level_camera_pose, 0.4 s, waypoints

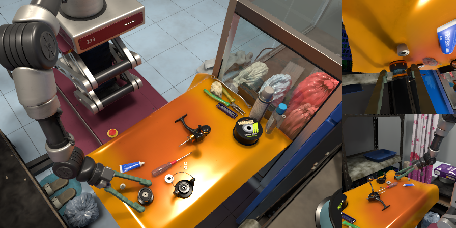R -52 880 298, 82 55 -18, 21 0 98, 70. Camera 909, 3 82 58, 100 -4 0
R487720324582555482521500598070

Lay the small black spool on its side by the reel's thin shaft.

R487720324582555482521500598026
